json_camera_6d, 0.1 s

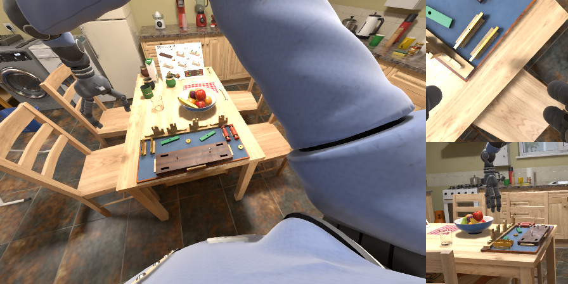R -453 -120 636, -1 66 75, -62 58 -53, 113, tips 0 -72 177, 15 64 178, -15 64 178. Base. Camera 670, 0 -65 -76
{"arm": {"position": [-0.453, -0.120, 0.636], "rotation": [0.785, 0.468, -0.406, -0.620, 0.583, -0.525], "gripper": 0.113, "thumb": [0.000, -0.072, 0.177], "index": [0.015, 0.064, 0.178], "middle": [-0.015, 0.064, 0.178]}, "base": [0.000, 0.000, 0.000]}

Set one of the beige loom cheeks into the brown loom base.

{"arm": {"position": [-0.419, -0.139, 0.654], "rotation": [0.908, 0.316, -0.275, -0.419, 0.676, -0.606], "gripper": 0.095, "thumb": [0.000, -0.064, 0.177], "index": [0.015, 0.052, 0.178], "middle": [-0.015, 0.052, 0.178]}, "base": [0.000, 0.000, -0.001]}
